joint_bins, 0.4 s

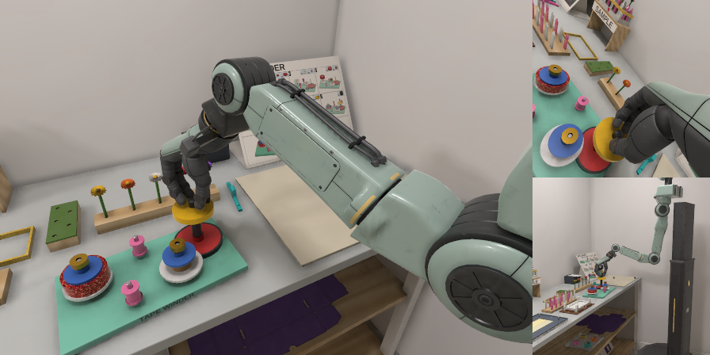R joints -33 2 109 5 -74 -8, 480 311 134, 0 0 -100, 74 67 0, 19, tips 20 36 149, 31 74 150, 8 76 150, -14 51 69. Torso joints 816. Base. Camera -12 271 483, 82 -18 -54, -21 -98 0

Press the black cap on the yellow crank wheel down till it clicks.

128 129 131 128 125 128 45 128 129 128 128 128 128 128 127 129 128 127 132 128 128 128 128
